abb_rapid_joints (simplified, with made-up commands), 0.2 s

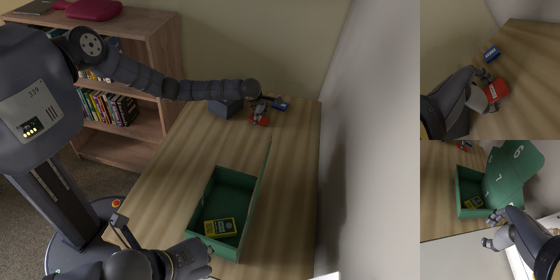R joints 86 38 -95 88 99 -47 -12, 578 -80 908, -7 4 -100, 51 86 0, 36, tips 15 21 125, 24 73 125, 6 72 125, -10 40 66, -21 39 59. L joints 27 38 -2 75 -1 -94 72, 526 588 804, 0 0 -100, -7 -100 0, 56, tips 15 -12 124, 24 -82 126, 6 -82 125, -10 -40 66, -21 -40 59. Torso joints 662. Base. Camera 718 -240 1505, -32 63 -71, 89 45 -1
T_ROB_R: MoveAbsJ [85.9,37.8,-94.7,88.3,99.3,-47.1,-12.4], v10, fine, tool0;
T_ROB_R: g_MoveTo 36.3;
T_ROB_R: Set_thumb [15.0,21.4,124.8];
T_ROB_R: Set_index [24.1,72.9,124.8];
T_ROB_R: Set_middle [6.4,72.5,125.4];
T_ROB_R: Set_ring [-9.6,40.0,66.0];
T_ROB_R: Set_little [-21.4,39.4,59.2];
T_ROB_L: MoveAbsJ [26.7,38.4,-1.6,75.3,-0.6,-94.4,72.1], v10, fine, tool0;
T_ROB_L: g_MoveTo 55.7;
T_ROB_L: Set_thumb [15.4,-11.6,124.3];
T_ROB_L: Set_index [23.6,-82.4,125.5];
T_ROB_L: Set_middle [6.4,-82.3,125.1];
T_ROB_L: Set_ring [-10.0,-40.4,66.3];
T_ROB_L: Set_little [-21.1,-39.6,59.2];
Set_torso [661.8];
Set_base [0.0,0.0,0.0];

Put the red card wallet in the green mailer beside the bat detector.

T_ROB_R: MoveAbsJ [85.9,37.7,-94.7,88.2,99.3,-47.1,-12.5], v10, fine, tool0;
T_ROB_R: g_MoveTo 36.7;
T_ROB_R: Set_thumb [15.1,21.4,124.9];
T_ROB_R: Set_index [24.0,73.6,124.7];
T_ROB_R: Set_middle [6.2,72.3,125.6];
T_ROB_R: Set_ring [-9.6,40.1,65.8];
T_ROB_R: Set_little [-21.3,39.4,59.3];
T_ROB_L: MoveAbsJ [26.2,38.0,-1.7,74.5,-0.9,-93.2,72.6], v50, fine, tool0;
T_ROB_L: g_MoveTo 33.8;
T_ROB_L: Set_thumb [14.9,-17.0,124.3];
T_ROB_L: Set_index [23.6,-75.9,125.5];
T_ROB_L: Set_middle [6.4,-75.8,125.1];
T_ROB_L: Set_little [-20.8,-39.6,59.3];
